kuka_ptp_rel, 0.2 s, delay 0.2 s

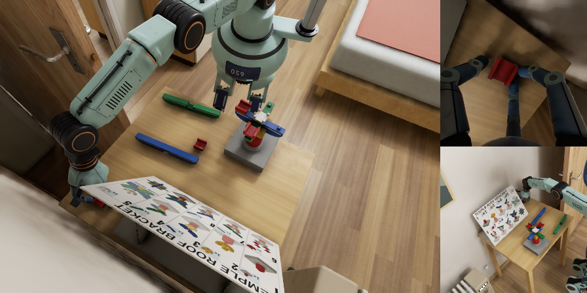R joints 24 70 32 9 54 75, 685 -309 19, 28 -6 -96, -22 -98 0, 40, tips 0 -50 147, 15 9 146, -15 9 147. Torso joints 242. Camera 822 60 709, -49 -8 -87, -24 97 5

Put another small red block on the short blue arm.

GRIP(28.3)
